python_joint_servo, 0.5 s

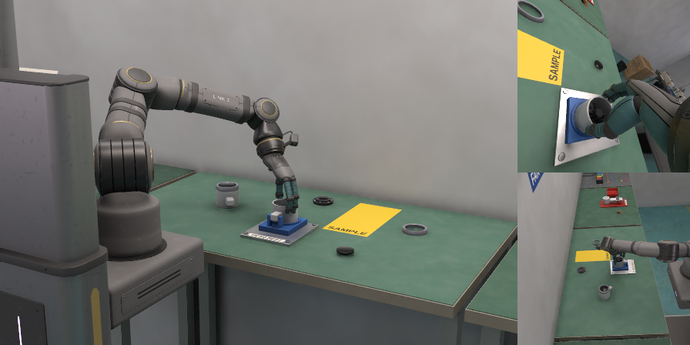R joints -42 65 -71 90 26 75 99, 453 -127 60, 0 -1 -100, -63 -78 0, 50, tips 13 8 104, 20 70 105, 5 70 105. Torso joints 502. Base. Camera -1007 -917 598, 83 49 -27, 51 -86 0
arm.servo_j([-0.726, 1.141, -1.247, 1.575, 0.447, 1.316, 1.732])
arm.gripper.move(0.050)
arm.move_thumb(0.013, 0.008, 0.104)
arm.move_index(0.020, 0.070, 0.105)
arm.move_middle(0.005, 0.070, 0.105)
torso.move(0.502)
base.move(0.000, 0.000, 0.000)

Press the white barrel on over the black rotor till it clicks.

arm.servo_j([-0.724, 1.140, -1.244, 1.572, 0.447, 1.320, 1.730])
arm.gripper.move(0.056)
arm.move_thumb(0.013, 0.004, 0.104)
arm.move_index(0.020, 0.073, 0.105)
arm.move_middle(0.005, 0.073, 0.105)
